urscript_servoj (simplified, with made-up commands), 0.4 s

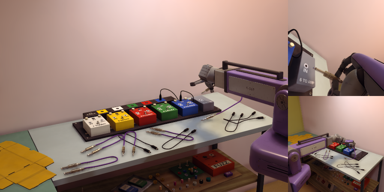R joints 22 85 59 -57 -51 51, 615 -373 144, -5 -48 -87, 58 -73 37, 0, tips 19 37 104, 20 58 104, 7 32 70, -8 29 64, -17 31 56. Torso joints 649. Base. Camera -338 1301 797, 61 -72 -34, -77 -64 -2
servoj([0.3863, 1.4840, 0.059, -0.9958, -0.8843, 0.8840])
rq_move(255)
set_thumb([0.019, 0.037, 0.104])
set_index([0.020, 0.058, 0.104])
set_middle([0.007, 0.032, 0.070])
set_ring([-0.008, 0.029, 0.064])
set_little([-0.017, 0.031, 0.056])
set_torso([0.649])
set_base([0.000, 0.000, 0.0000])

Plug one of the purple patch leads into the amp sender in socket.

servoj([0.3793, 1.4861, 0.062, -1.0580, -0.8175, 0.7210])
set_thumb([0.019, 0.043, 0.100])
set_index([0.021, 0.050, 0.100])
set_middle([0.007, 0.032, 0.069])
set_ring([-0.008, 0.029, 0.063])
set_little([-0.016, 0.031, 0.057])
